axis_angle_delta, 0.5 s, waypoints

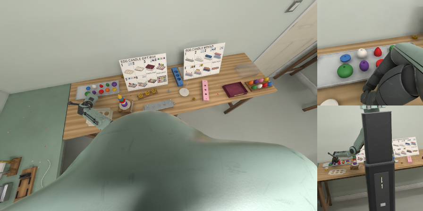R 676 485 882, 29 53 -80, 87 -49 0, 0, tips 19 44 149, 23 61 150, 8 53 86, -14 49 76. Base. Camera 91 -14 1714, 43 -10 -90, -23 -97 0

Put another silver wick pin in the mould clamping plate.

position: 0.0 0.0 1.9; thumb: 0.1 0.5 -0.1; index: -0.1 0.1 -0.1; middle: 0.0 0.0 0.0; ring: 0.0 0.0 0.0
base: 0.0 0.0 0.0
